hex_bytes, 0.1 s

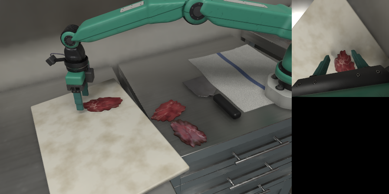R -251 462 630, -12 99 0, 1 0 100, 68. Camera 507, -5 60 80, 100 9 0

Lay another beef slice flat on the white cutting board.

75C7D07B98037E979861A
